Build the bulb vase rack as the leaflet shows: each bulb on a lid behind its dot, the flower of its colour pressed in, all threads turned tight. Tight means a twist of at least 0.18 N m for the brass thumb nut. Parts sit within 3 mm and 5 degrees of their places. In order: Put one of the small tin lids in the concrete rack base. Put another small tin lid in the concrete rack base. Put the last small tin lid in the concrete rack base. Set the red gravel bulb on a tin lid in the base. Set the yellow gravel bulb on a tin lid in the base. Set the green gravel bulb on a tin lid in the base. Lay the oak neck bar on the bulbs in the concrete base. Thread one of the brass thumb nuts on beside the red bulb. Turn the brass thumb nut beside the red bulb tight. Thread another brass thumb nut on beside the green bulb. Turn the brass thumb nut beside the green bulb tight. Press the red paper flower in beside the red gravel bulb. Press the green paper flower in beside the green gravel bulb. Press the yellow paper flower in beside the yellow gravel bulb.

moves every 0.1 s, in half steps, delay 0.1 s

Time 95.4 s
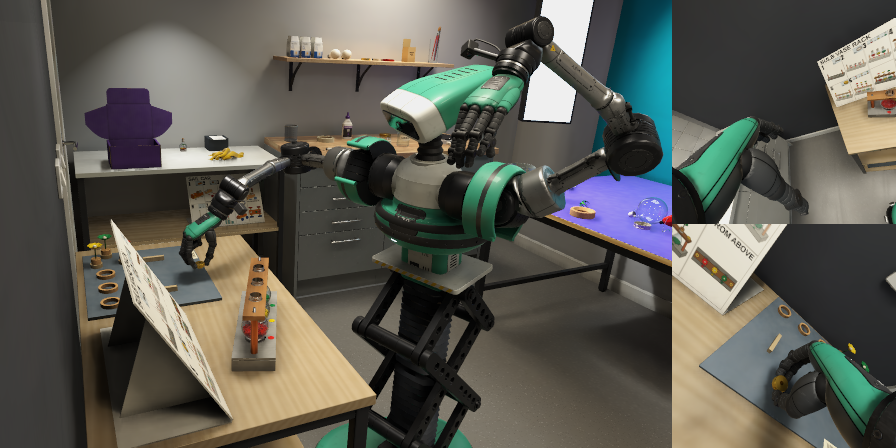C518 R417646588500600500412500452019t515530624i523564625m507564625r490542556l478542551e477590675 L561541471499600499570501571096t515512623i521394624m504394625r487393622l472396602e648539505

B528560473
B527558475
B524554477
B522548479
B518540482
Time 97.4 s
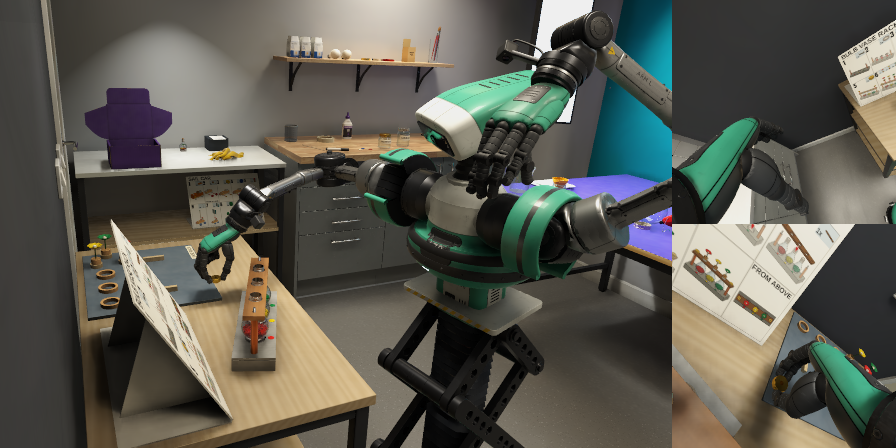C518 R431640565500600500407500463019t515530624i523564625m507564625r490542556l478542551e501590646 L560541432499600499578501562096t515512623i521394624m504394625r487393622l472396602e651539456

R510426479500502500500
R523442451500504500500
R533460425500506500500
R542472408500508500500
R543476404500508500500
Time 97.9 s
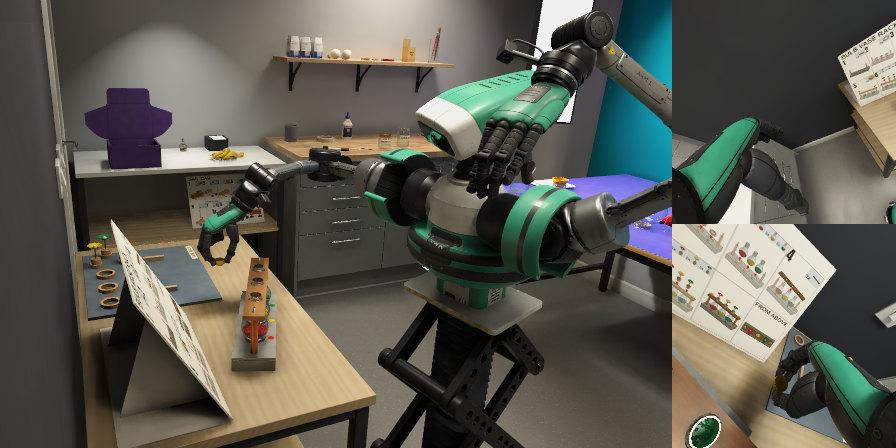C518 R439627551500600500406500467019t515530624i523564625m507564625r490542556l478542551e493584639 L560541432499600499578501562096t515512623i521394624m504394625r487393622l472396602e651539456

R545478404500508500500e442454433
R545478404500508498500e444448423
R545476404500508500500e448444414
R543478406500508500500
R543476404498506500500
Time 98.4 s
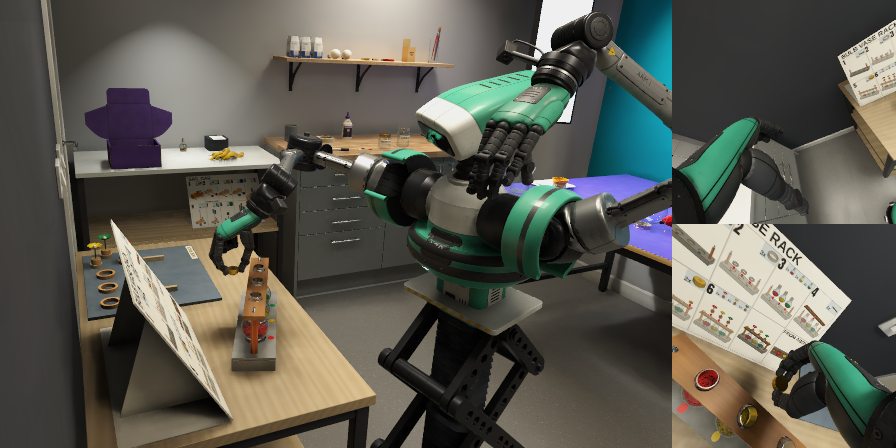C518 R451621526500600500403500474019t515530624i523564625m507564625r490542556l478542551e479571618 L560541432499600499578501562096t515512623i521394624m504394625r487393622l472396602e651539456

R543478404498506500500
R542478408500508500500t500510497m500496499r500501500
R542478412500508500500
R536480421500506500500e496466408
R530488434498504500500
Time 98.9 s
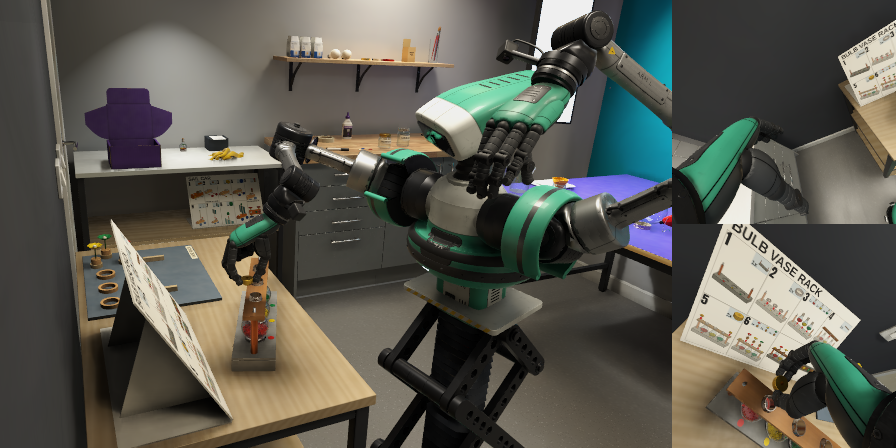C518 R463615502500600501402500481019t514531624i523564625m507564625r490543556l478542551e474561591 L560541432499600499578501562096t515512623i521394624m504394625r487393622l472396602e651539456

R519504459498504500500
R509522483
R503520496
Rt502510498m499495498
hold
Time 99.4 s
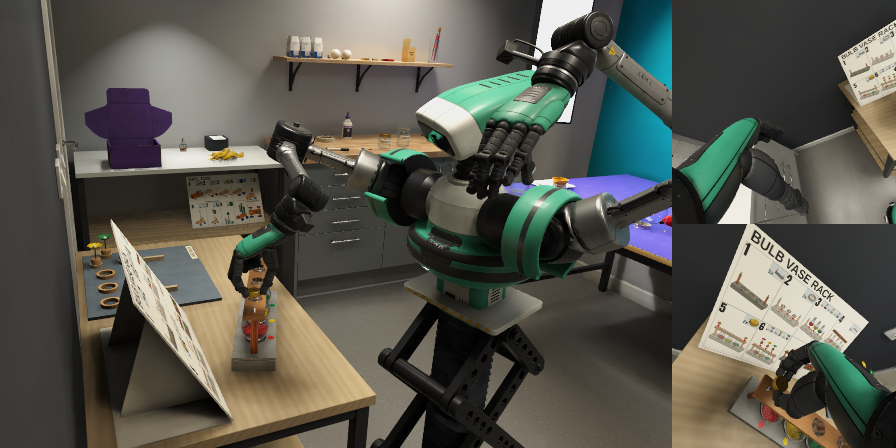C518 R466618496500600500402500483019t514531624i523564625m506564625r490543556l478542551e474561585 L560541432499600499578501562096t515512623i521394624m504394625r487393622l472396602e651539456

hold
R500508500
R500520502
R502528502
R502526500
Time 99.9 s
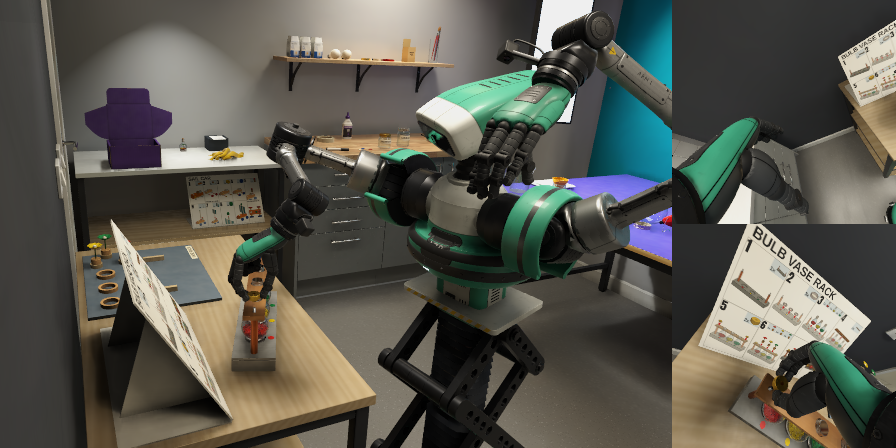C518 R466622496500600500402500482019t515530624i523564625m506564625r490543556l478542551e474562585 L560541432499600499578501562096t515512623i521394624m504394625r487393622l472396602e651539456

R502514500t502506499i500496499m500497500
hold
Rt502507498
hold
R500500500
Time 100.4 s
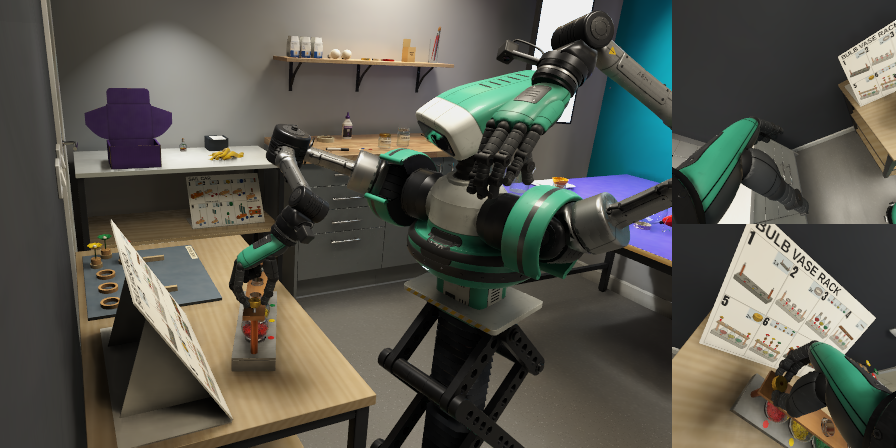C518 R466623496500600500402500482019t516530624i524564625m506564626r490543556l478542551e474563584 L561541432499600499578501562096t515512623i521394624m504394625r487393622l472396602e651539456

R498504500
R498506500
R500510500
R502512500
R502510502
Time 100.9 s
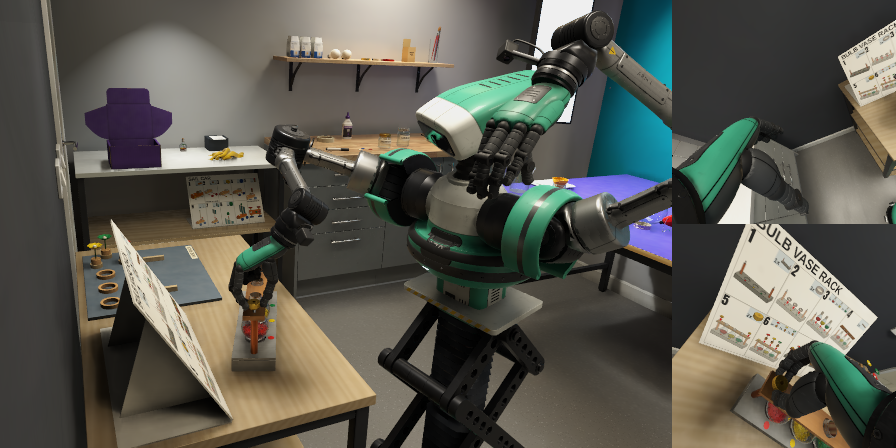C518 R466625496500600499402500482018t516531624i524565625m506564626r490543556l478542551e473564584 L561541432499600499578501562096t515512623i521394624m504394625r487393622l472396602e651539456

R500508502t500508498i498494498m500497498
hold
Rt500507499i499496499m501498499
R500498500500502502500
R498496500500516502500t500508498
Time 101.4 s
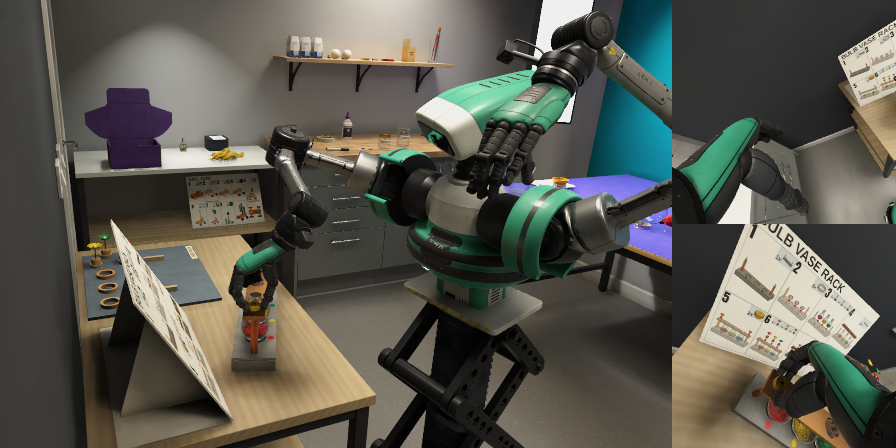C518 R466626496500600500401500483019t515530624i523564625m506564626r490543556l478542551e473564584 L561541432499600499578501562096t515512623i521394624m504394625r487393622l472396602e651539456

R496496499500534500500m500497499
R496498499500562500500t500509498
R496498499500588500500t502511497i499496499
R496500499502600500500t503513497m500497499e524478409
R496500499502604500500t503514496m500496498e538456411
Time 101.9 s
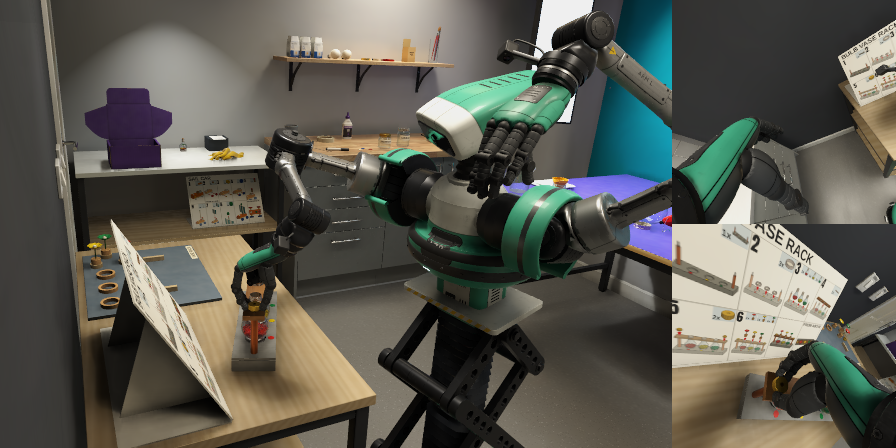C518 R466626496500600500409501542018t514529624i523562625m506563625r490543556l478542551e476562568 L561541432499600499578501562096t515512623i521394624m504394625r487393622l472396602e651539456

R496498501500604500500e541462418
R496496501500604500500t504514496e537480429
R495498503500604500500
R496498501500604502500i500496499
R495498503500604500500
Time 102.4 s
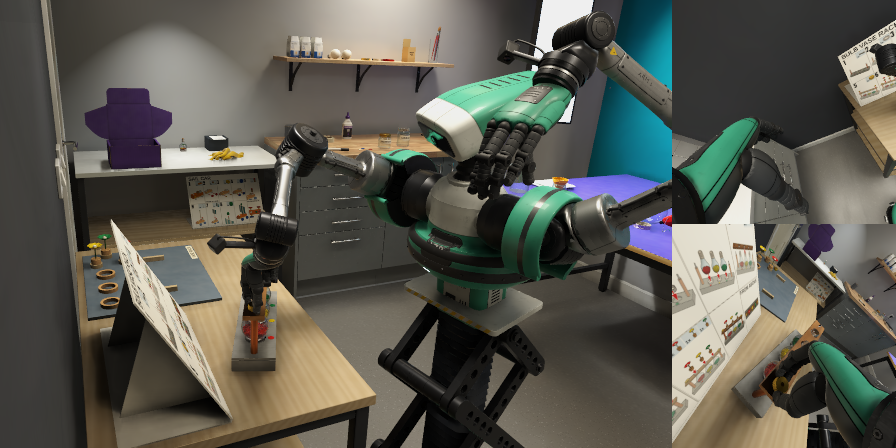C518 R466626496500600499482501598018t513530624i523563625m507564625r490543556l478542551e484560551 L561541432499600499578501562096t515512623i521394624m504394625r487393622l472396602e650539456

R495498503500604500500e500532476
R497498504500602500500
R497498504500602500500e493518505
R497498504500604500500
R497498504500604500500t505512496m499494498
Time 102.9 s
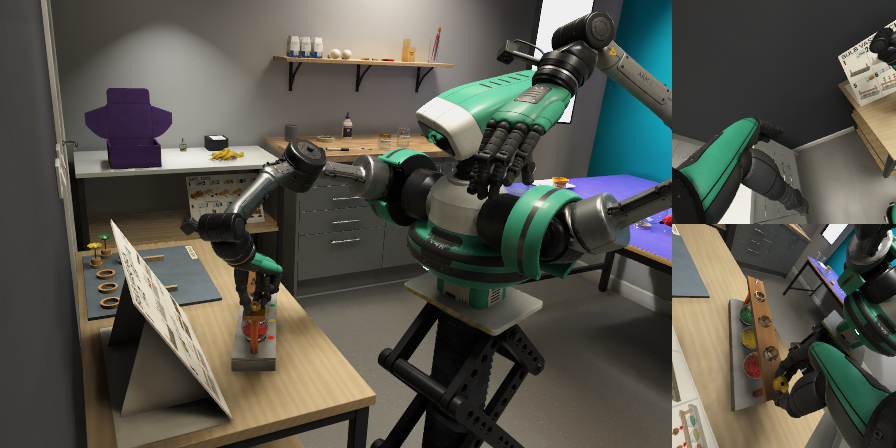C518 R466626496499600500569500573018t514531624i524563625m507564625r490543556l478542551e483567550 L561541432499600499578501562096t515512623i521394624m504394625r487393622l472396602e651539456

R497500504498604500500
R499500504498604500500
R499498504498604500500t503511497i499494498
R499498504498604500500
R499498504498604500500
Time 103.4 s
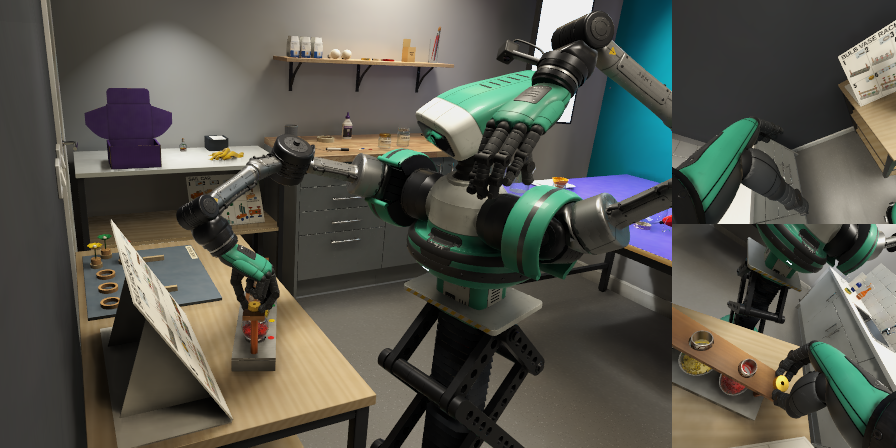C518 R466626496499600501599501487018t516531624i524564625m506564625r490543556l478542551e475566569 L560541432499600499578501562096t515512623i521394624m504394625r487393622l472396602e651539456

R499498504498604500500
R500498502498604502500
R500498502496598501500
R502498502496562499500e508490562
hold
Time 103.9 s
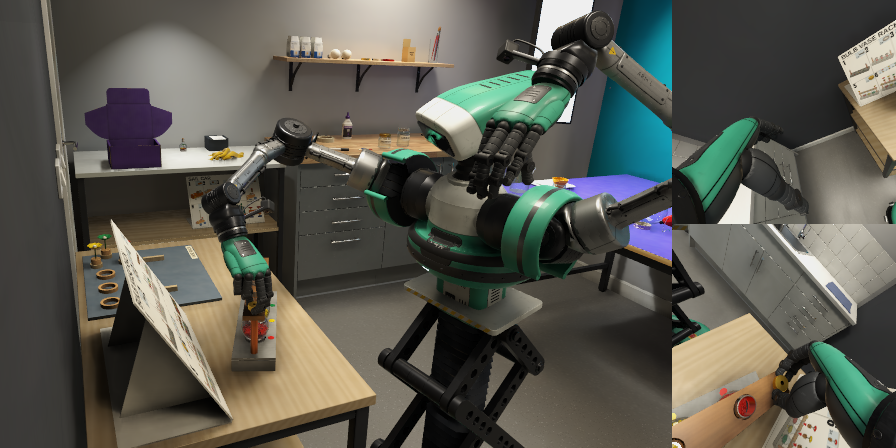C518 R466626497500600500558500418018t516531624i524564625m506564625r490543556l478542551e475560591 L561541432499600499578501562096t515512623i521394624m504394625r487393622l472396602e651539456

R500498500498504500500
R500498500
Rt501509498i498495499m500496499
Rt501507499m500497499
hold
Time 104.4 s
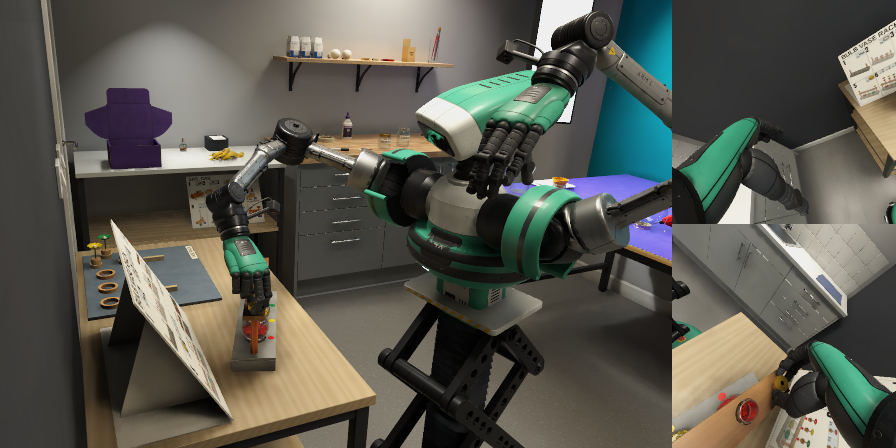C518 R466626497500600500556500417018t516531624i523564625m506564626r490543556l478542551e475561592 L561541432499600499578501562096t515512623i521394624m504394625r487393622l472396602e651539456

Rt501504499i500497499m500498499
R500498500500498500500t500500499i501500500m500499500
R500498500500492500500t500499500i501501500m500501500
R500498500500484500500t500499500i500502500m500502500
R500498500502458500500t500498500i500502500m500503500
R500500500502422500500t500498500i500503500m500503500
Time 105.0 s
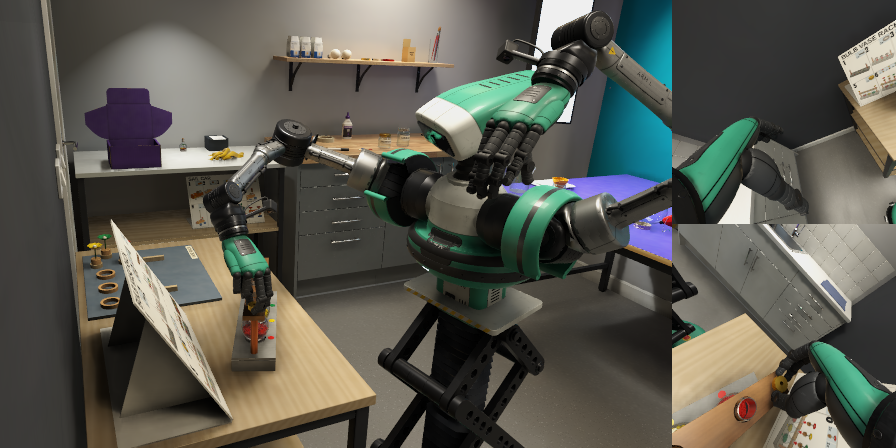C518 R466625497500600500569500427023t516529624i524566625m506567626r490543556l478542551e474562589 L561541432499600499578501562096t515512623i521394624m504394625r487393622l472396602e651539456

R500502500500398500500
R498502500500390500500t500498500i500501500m500502500r500499502l500499501
R500500498502388500500t500498500r500498503l501498503
R500498498502388500500r500497504l501497504e525510389
R502498500502388500500m500500499r500499506l501499505
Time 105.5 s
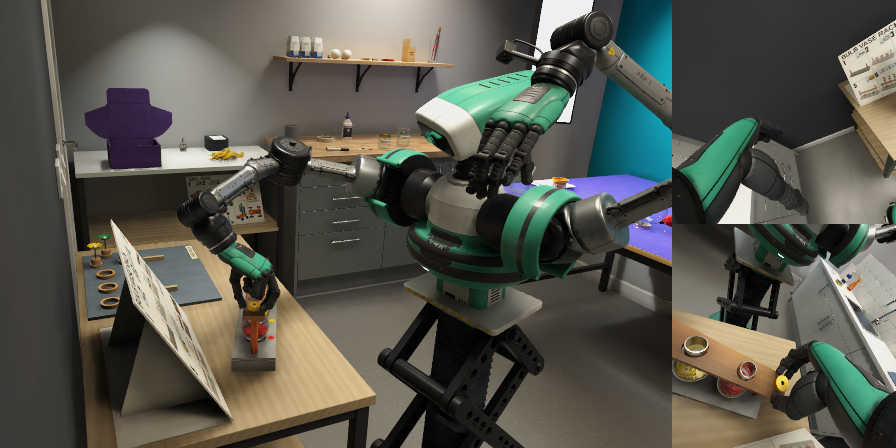C518 R465626496500600499599500517028t515526624i524568625m506569626r490541559l479540554e476569563 L560541432499600499578501562096t515512623i521394624m504394625r487393622l472396602e651539456

R500498500504388501500
R500500500504386501500r500500504l500500503e534492433
R500500500502386502500i500501500e530470454
R500500500502388502500r500500502l500500502
R498498500502388502500
